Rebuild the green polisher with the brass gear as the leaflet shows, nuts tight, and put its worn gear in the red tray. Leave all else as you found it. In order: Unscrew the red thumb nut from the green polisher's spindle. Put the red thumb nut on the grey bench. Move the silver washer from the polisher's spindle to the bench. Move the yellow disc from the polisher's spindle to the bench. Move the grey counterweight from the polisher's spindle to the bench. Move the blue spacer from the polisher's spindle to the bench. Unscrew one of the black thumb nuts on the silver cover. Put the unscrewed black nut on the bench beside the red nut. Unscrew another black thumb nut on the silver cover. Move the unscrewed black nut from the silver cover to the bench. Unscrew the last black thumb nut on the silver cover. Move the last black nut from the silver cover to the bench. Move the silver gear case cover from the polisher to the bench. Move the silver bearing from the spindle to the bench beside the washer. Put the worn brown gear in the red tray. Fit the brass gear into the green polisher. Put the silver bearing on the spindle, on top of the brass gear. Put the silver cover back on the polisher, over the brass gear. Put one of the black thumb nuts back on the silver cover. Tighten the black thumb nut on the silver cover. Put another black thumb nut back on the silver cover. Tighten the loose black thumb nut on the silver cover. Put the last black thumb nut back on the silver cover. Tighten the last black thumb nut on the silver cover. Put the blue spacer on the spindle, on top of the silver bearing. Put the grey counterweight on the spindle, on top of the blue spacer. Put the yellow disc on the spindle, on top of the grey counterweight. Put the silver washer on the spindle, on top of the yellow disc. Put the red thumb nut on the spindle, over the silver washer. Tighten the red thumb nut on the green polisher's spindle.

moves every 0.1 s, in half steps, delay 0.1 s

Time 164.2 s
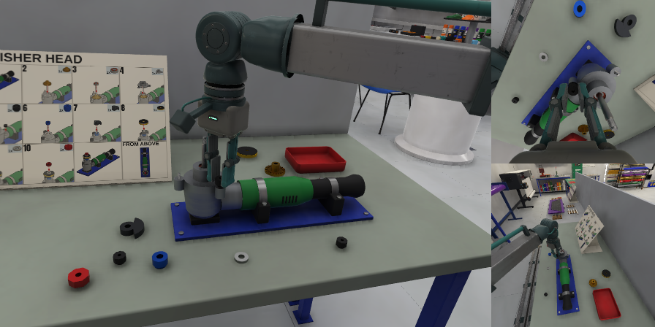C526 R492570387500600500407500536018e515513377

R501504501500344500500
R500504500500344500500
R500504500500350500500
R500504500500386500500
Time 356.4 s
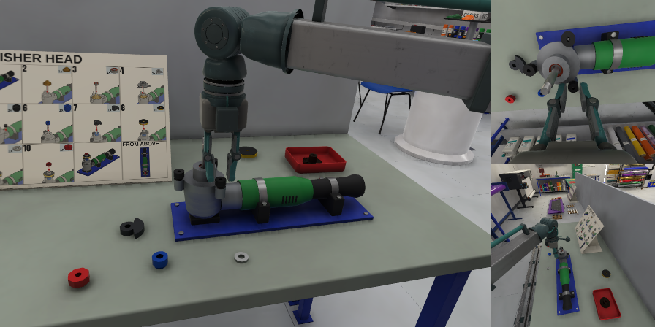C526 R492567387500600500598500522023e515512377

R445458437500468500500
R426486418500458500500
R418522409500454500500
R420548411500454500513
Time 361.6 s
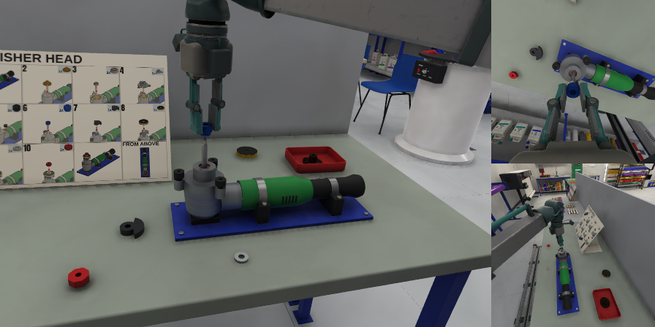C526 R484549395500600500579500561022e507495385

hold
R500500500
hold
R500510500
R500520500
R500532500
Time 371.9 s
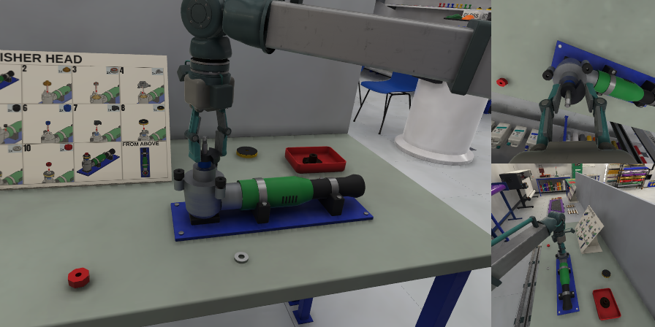C526 R485562396500600500580500560041e508507386

hold
hold
hold
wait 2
R500478500
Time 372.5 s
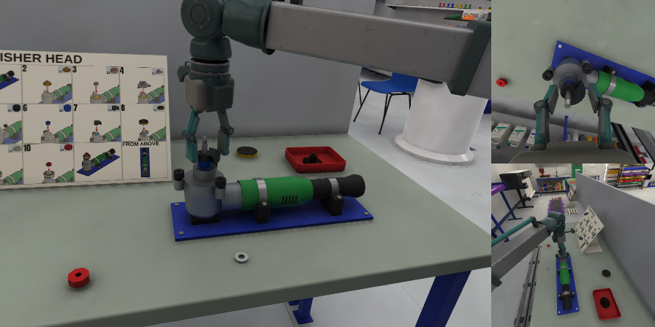C526 R485563396500600500580500560053e508507386

R500452500500500500519
R501422501
R504406510
R511418543
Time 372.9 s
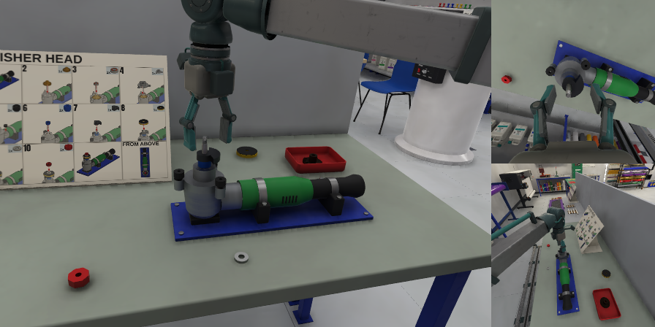C526 R485555396500600500580500560066e508502386

R520444581
R528472615
R533490629
R534498636
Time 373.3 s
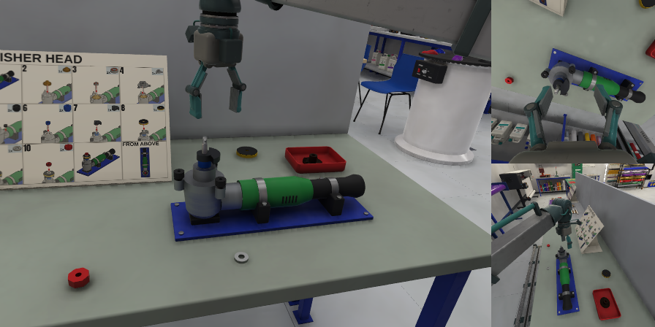C526 R488546409500600500580500560072e510492395

R536500638
R534500639
R536500638
R536500638
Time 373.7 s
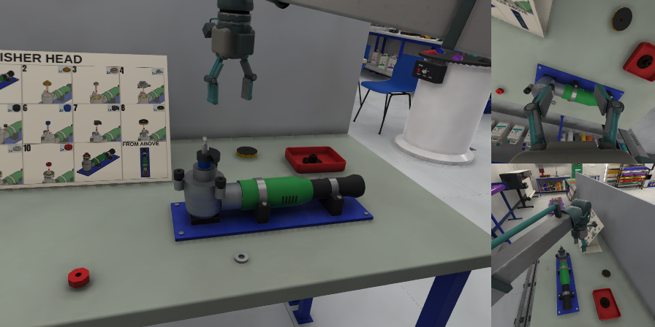C526 R494546431500600500580500560072e514492415

R536502638500498500500
R536512638
R534524636
R532546628
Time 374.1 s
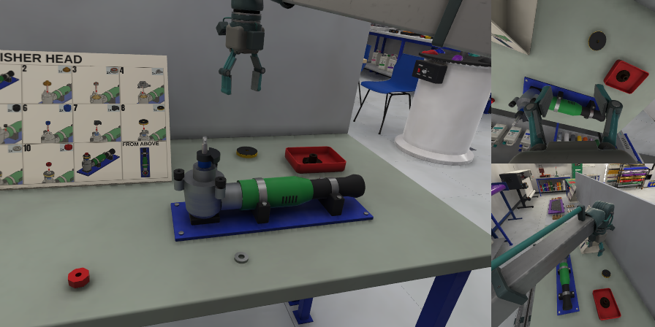C526 R500547455500600500579501561072e520493440

R528566615
R525590595
R520610575
R513626551
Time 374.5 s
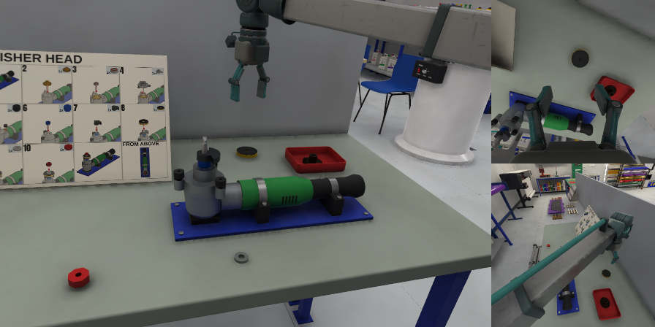C526 R504558470500600499579501561072e522500453

R508634531
R504630516
R503620506
R500596500
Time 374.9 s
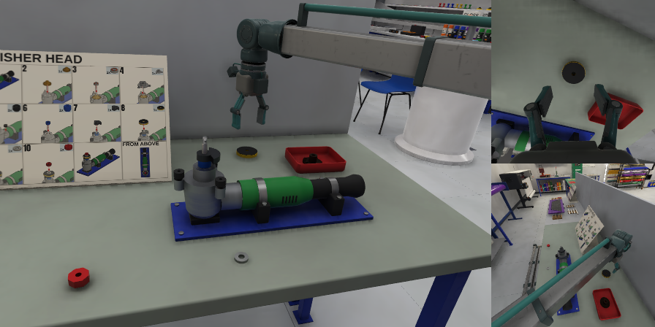C526 R505578476500600500579500561072e524519459

R500570500
R500542500
hold
R500506500
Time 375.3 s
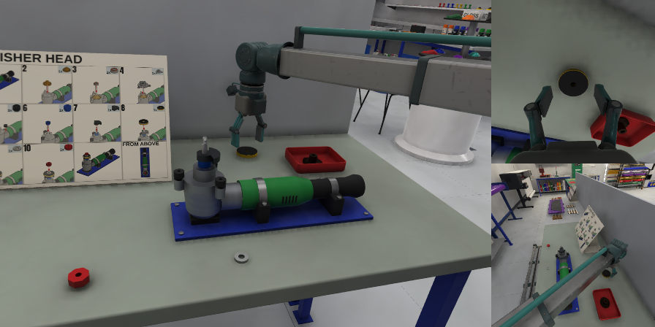C526 R505589476500600500579500561072e524531459

hold
hold
R500514500
R500528500
R500538500
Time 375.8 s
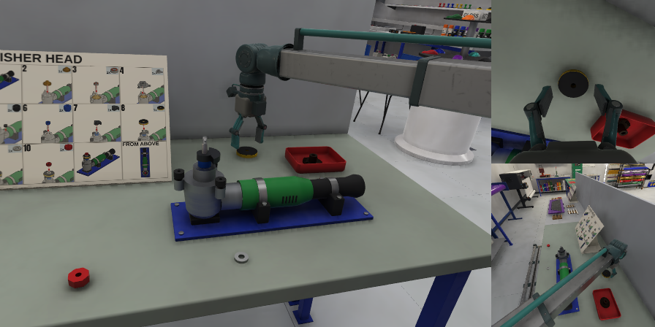C526 R505590476500600500579500561072e524532459

R500536500
R501524499
hold
R500504500
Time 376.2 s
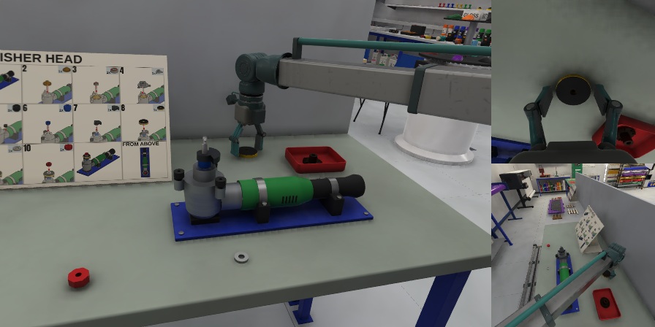C526 R505596476500600500579500561072e524537459

hold
hold
R500500500500500500480
hold
hold
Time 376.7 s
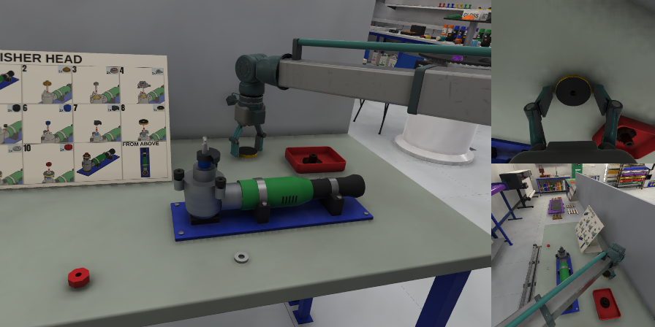C526 R505596476500600500579500561071e524537459

hold
hold
hold
R500486500500500500497
R500464500
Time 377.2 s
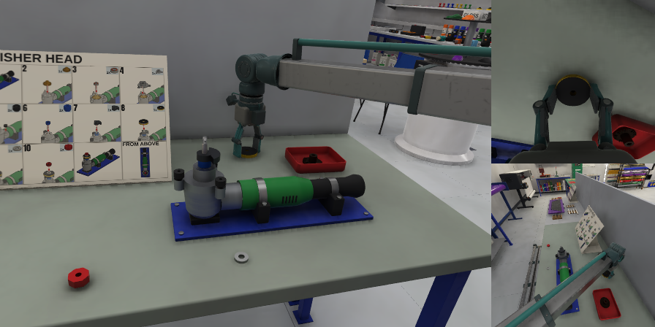C526 R505596476500600500579500561055e524537459

R500428500
R500394500
R500370497
R499356496
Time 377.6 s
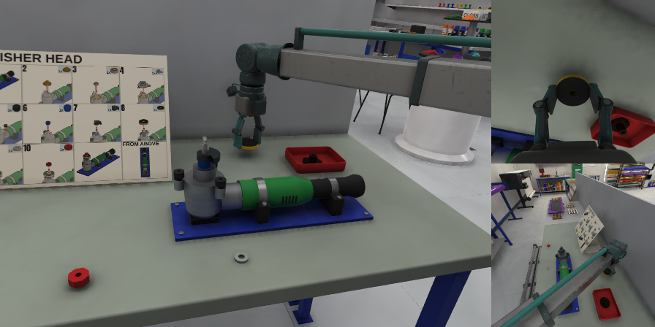C526 R505587476500600500579500561055e524529459

R497354486
R492356472
R487368449
R480382425
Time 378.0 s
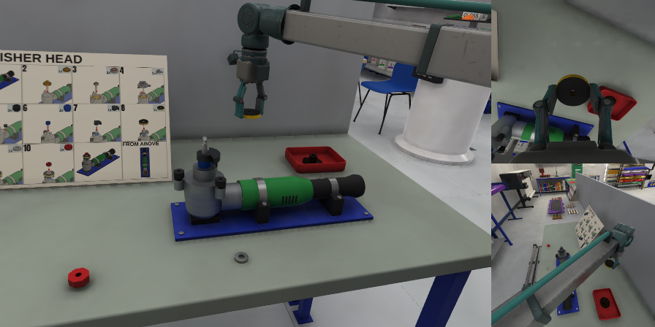C526 R505564474500600500579500561055e524508457

R473404401
R468428381
R465456369
R463476361
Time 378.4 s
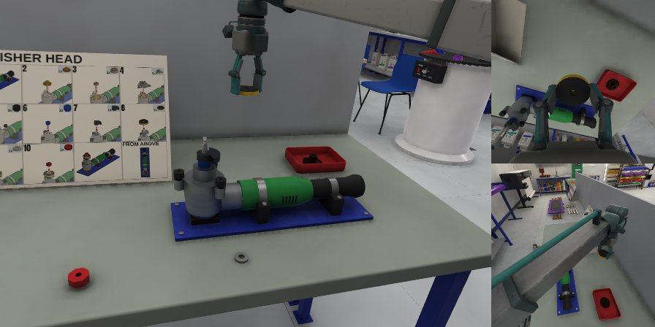C526 R500547458500600500579500561055e519492439

R463490358
R461496356
R461498356
R461500356
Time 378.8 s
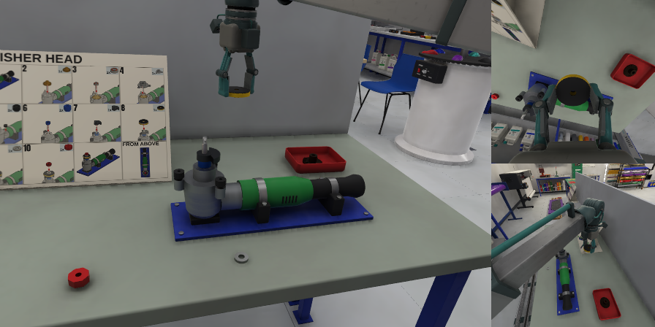C526 R494544435500600500579500561055e515491419

R461500356
R461500356
R463502361
R465504369
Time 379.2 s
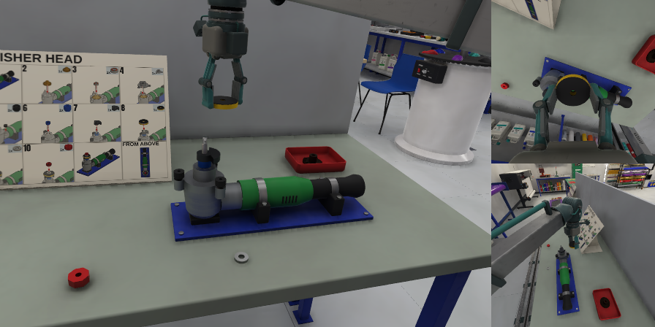C526 R489544415500600500579500561055e511491403

R472514393
R480526428
R489534460
R496532484
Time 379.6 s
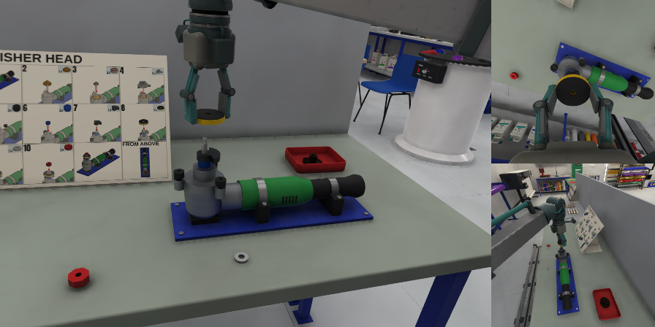C526 R484546397500600500579500561055e507492387

R500524494
hold
hold
hold
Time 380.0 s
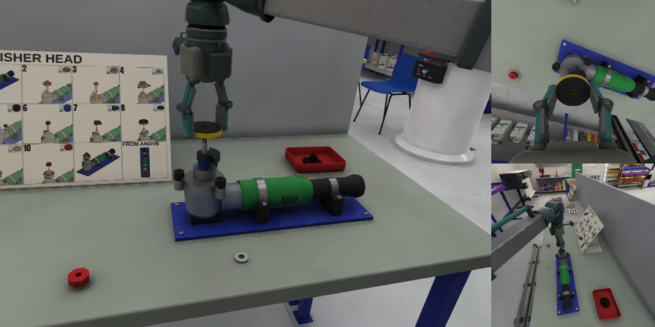C526 R484551395500600500579500561055e507496385

hold
R500508500
R499518501
R499528501
R499532501
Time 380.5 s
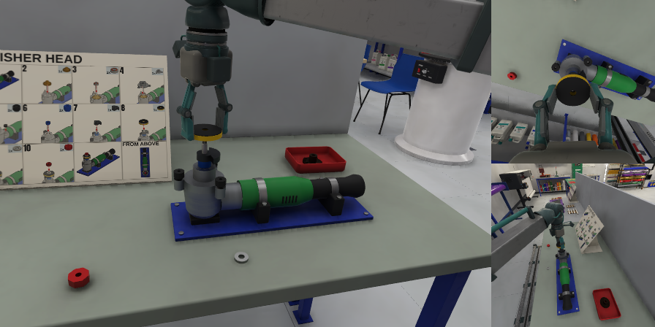C526 R484552395500600500579500561055e507497385

R500532500
R500530500
R501528499
R500524500
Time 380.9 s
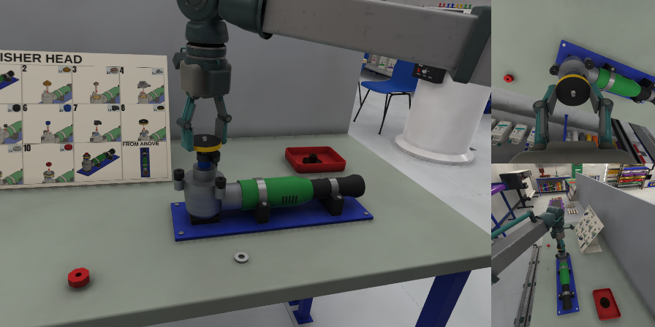C526 R484557395500600500579500561055e507502385

hold
hold
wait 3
R500502500500500500515
hold
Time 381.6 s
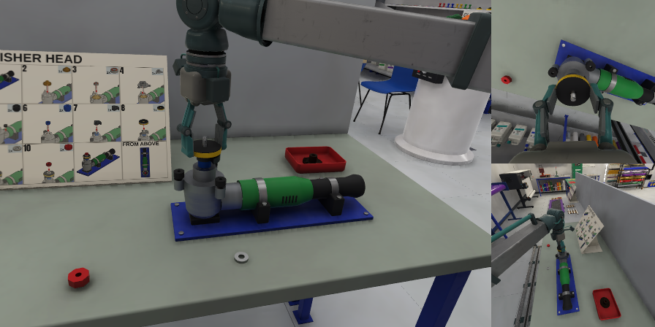C526 R484560395500600500579500561055e507504385

hold
hold
hold
hold
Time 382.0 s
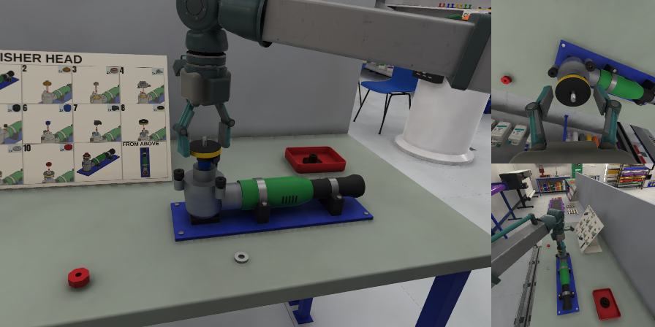C526 R484560395500600500579500561070e507505385

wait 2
R500480500
R501458499500500500465
R504430493
R513418482
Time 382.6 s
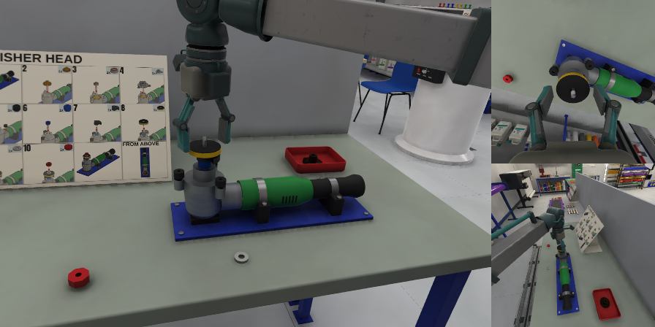C526 R484556395500600500579500561070e507503385

R532434455
R552466427
R567502405
R572530399
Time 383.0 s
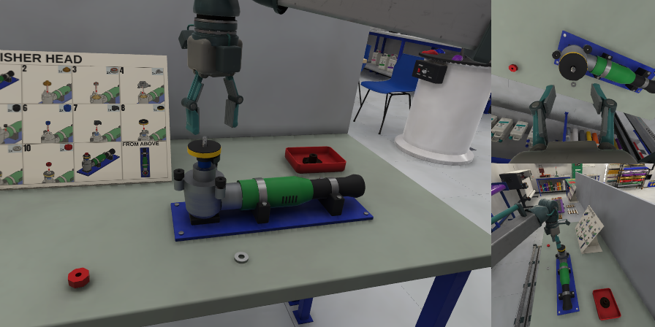C526 R489547387500600500579500561056e511493380

R567556408
R558580419
R545600437
R533614454
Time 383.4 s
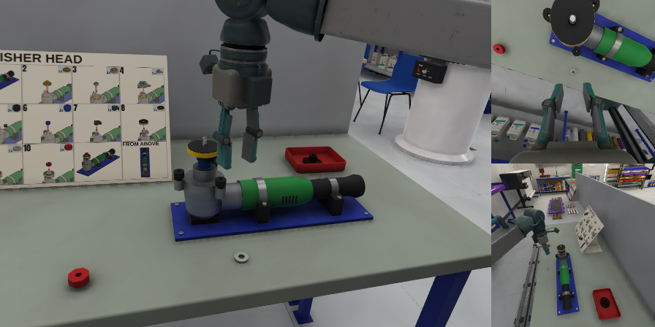C526 R499556373500600500579500561035e522500366

R522626471
R512628483
R504622493
R501610499
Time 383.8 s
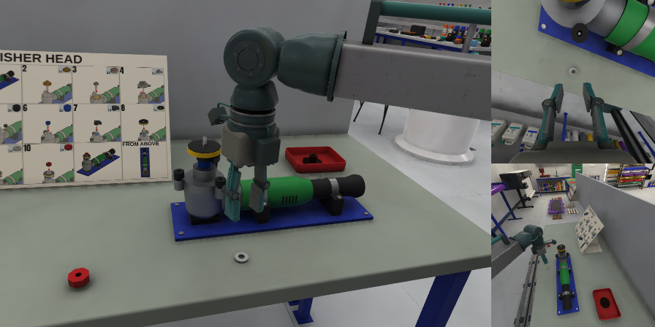C526 R503575368500600500579500561035e526516360

R501588501
R501564501
R500536500
hold
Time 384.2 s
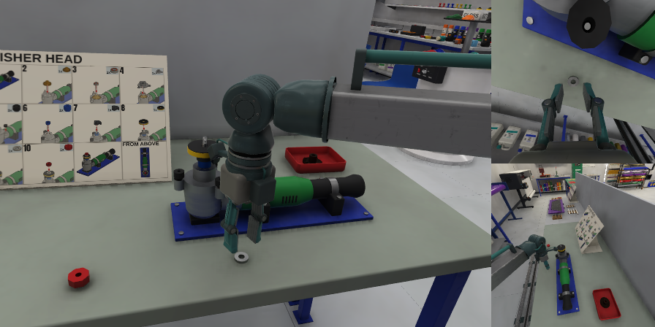C526 R503589368500600500579500561035e527530360

hold
hold
hold
R500512500
R501524501
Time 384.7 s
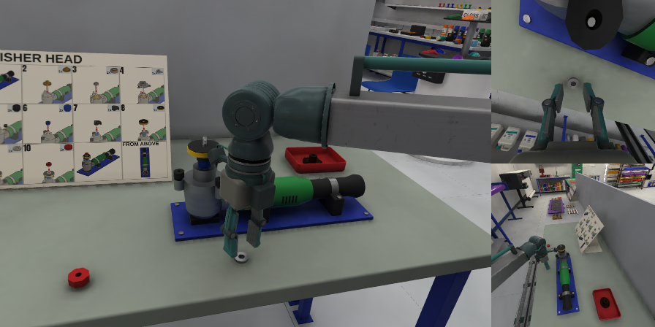C526 R503591368500600500579500561035e527532360

R501532501
R500532500
R500522500
hold
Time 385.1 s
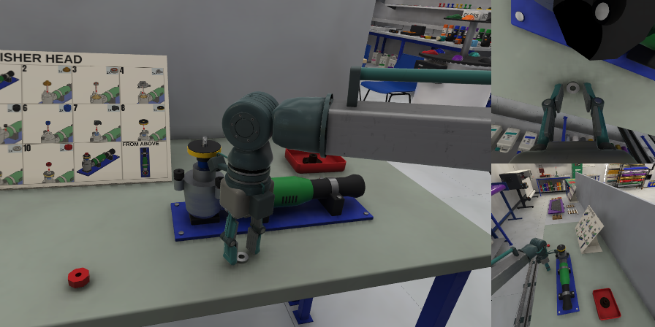C526 R503595368500600500579500561035e527535360

hold
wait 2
R500500500500500500484
hold
hold
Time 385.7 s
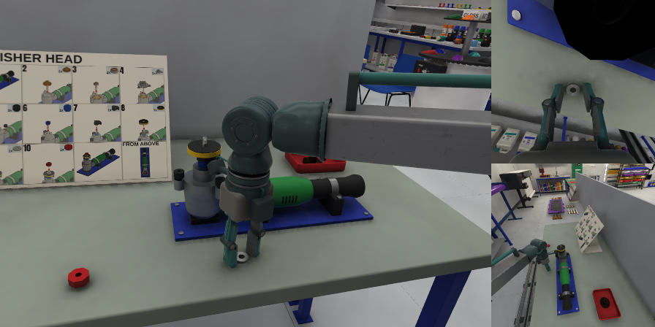C526 R503596368500600500579500561035e527537360

hold
hold
hold
R500488500
R500466500500500500496
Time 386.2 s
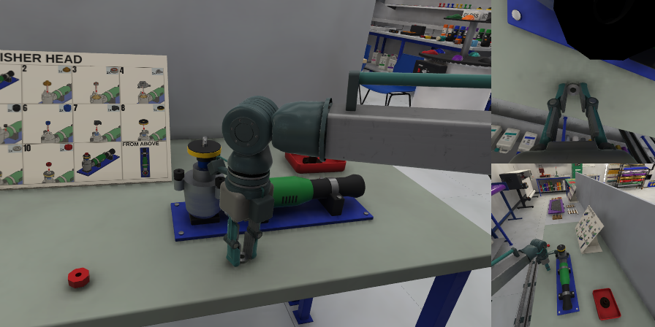C526 R503596368500600500579500561022e527537360

R500432500
R500398500
R500374500
R500362500
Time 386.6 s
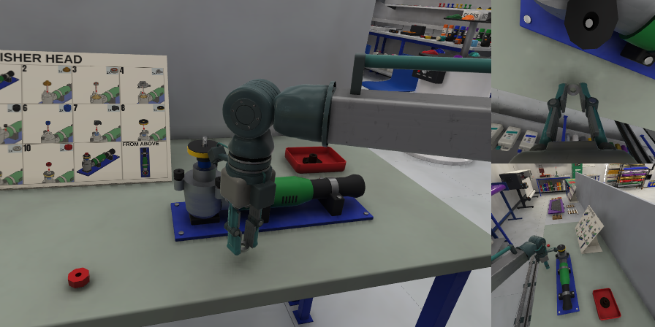C526 R503588368500600500579500561022e527529360

R496358507
R487360518
R474368536
R459380556
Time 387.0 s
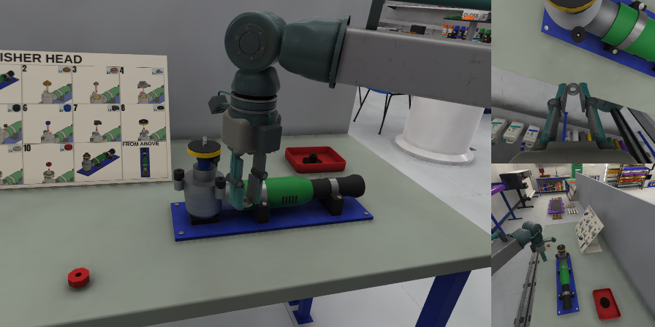C526 R502565369499600500579500561022e526510361

R445400575
R433424592
R428452601
R428478601
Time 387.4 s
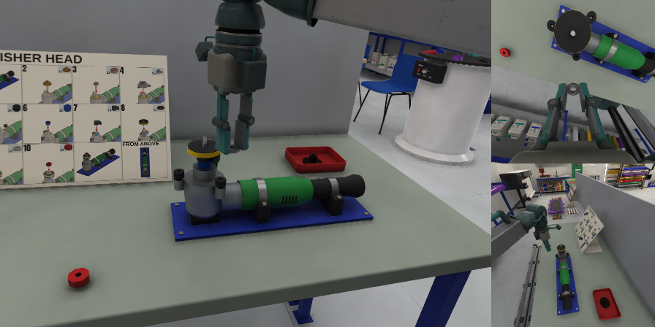C526 R495548379500600500579500561022e518494370

R439502584
R459520556
R480530531
R491530511
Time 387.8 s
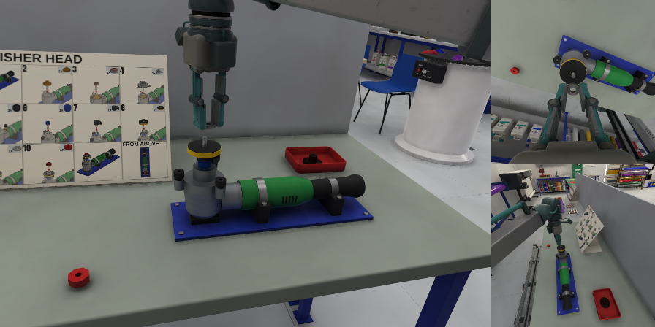C526 R485546393500600500579500561022e508493384

R497524503
R499514501
hold
hold
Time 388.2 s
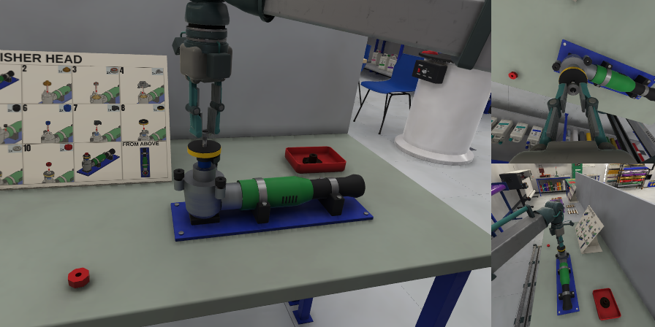C526 R484551395500600500579500561022e507496385

hold
R500512500
R500522500
R500532500
R500532500
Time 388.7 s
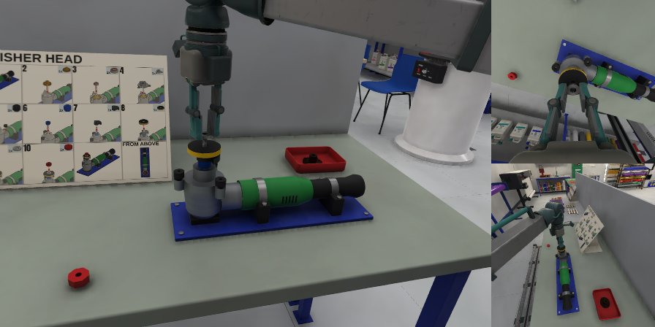C526 R484552395500600500579500561022e507498385

R500524500
hold
hold
hold
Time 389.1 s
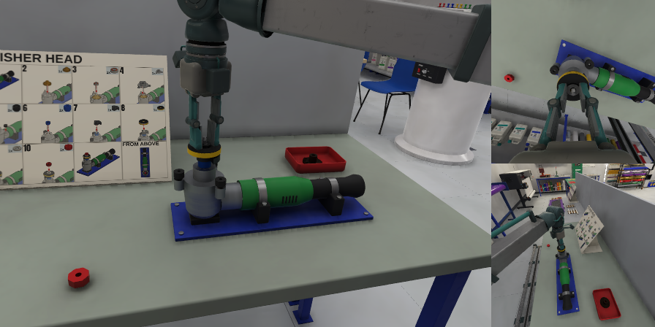C526 R484556395500600500579500561022e507501385

R500502500501500499511
hold
hold
R500502500500500500500
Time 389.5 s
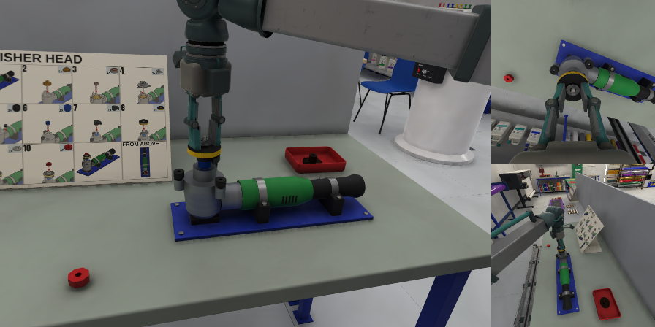C526 R484556395500600500579500561032e507501385

hold
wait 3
R500478500500500500505
R496454496500496500500
R478438477500470500500
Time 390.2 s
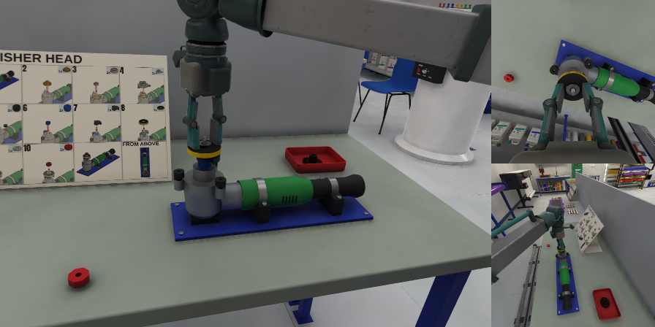C526 R484555395500600500579500561033e507501385

R457440453500438500500
R432460427500402500500
R415478409500380500500
R407492398500366500500
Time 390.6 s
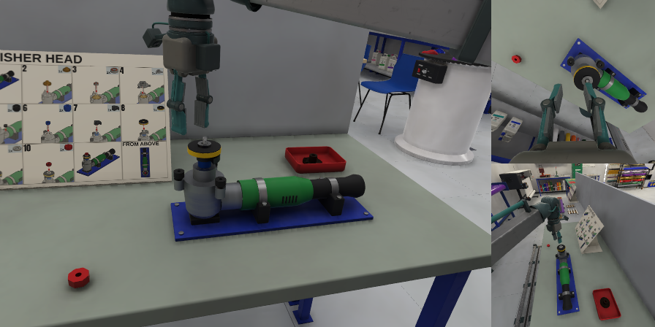C526 R477546387500600500554500584038e502493380

R401500392500360500500
R400506391500358500500
R401516392500358500500
R406532397500362500500
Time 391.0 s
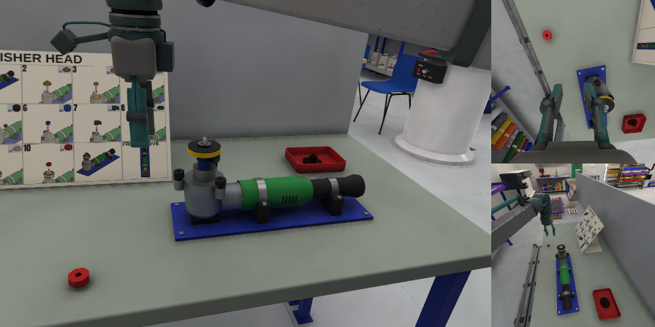C526 R461546371500600500481500598038e487492365

R411552402500370500500
R424578415500388500500
R436602431500408500500
R454622450500434500500
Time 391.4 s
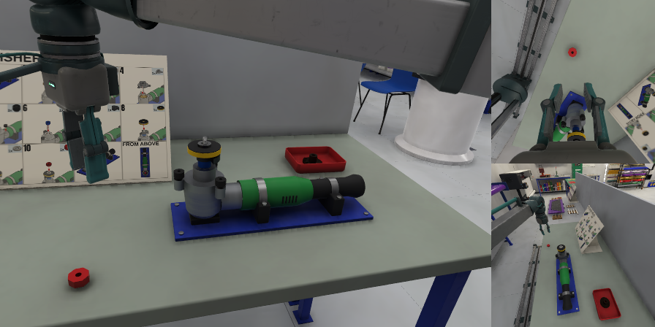C526 R448555356500600500423500564038e473498352

R469632468500456500500
R485632481500476500500
R494624491499488501500
R497600497
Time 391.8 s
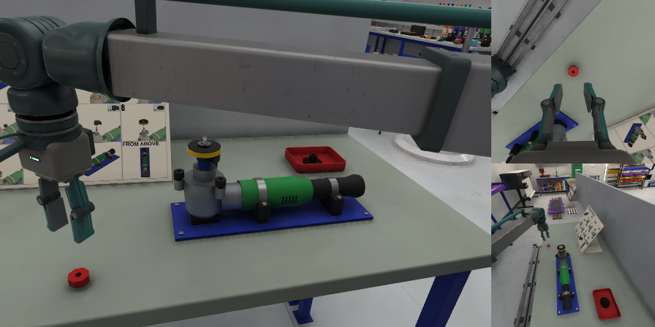C526 R443575350501600500409500542038e467516346

R500574500
R500542500
hold
hold
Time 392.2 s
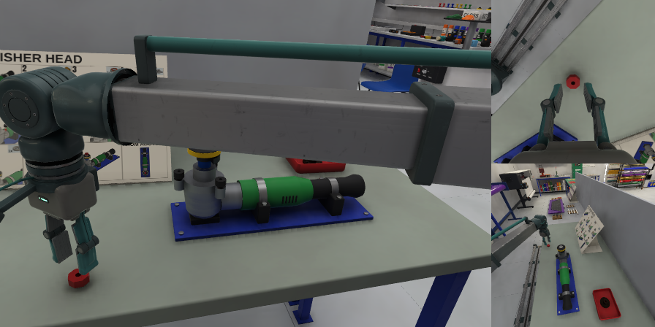C526 R442587350500600500409500541038e467529346

R500502500
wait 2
R500512500
R501522501
R500532500
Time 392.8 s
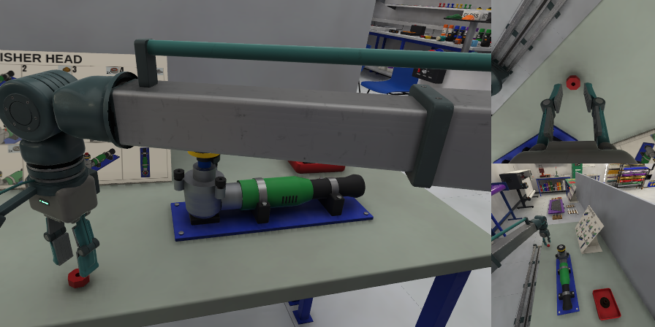C526 R442588350500600500409500541038e467530345

R499534501
R499532501
R500528500
R500520500
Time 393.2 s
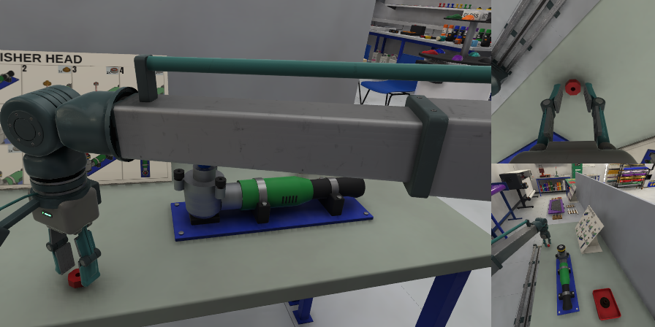C526 R442593350500600500409500541038e467534346

hold
hold
R500500500
hold
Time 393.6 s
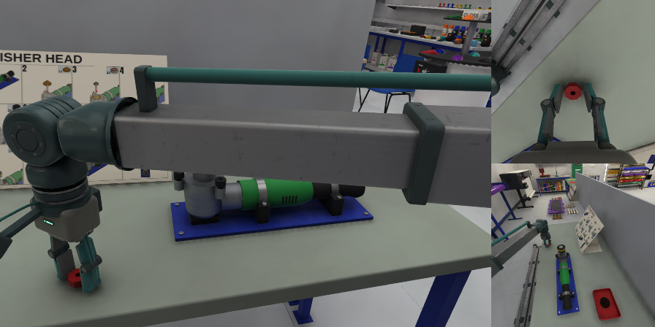C526 R442595350500600500409500541038e467537346

hold
R500500500500500500487
hold
hold
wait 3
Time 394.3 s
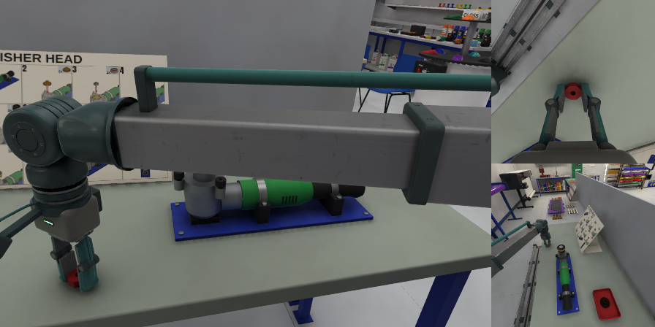C526 R442595350500600500409500541027e467537346

R500486500
R500462500500500500496
R500426500
R501392499
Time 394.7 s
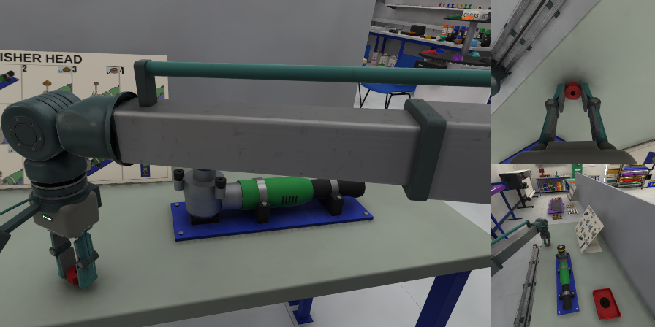C526 R442592350500600500409500541027e467535346

R503370500
R503356503500498500500
R511354512500490500500
R522356523501480499500
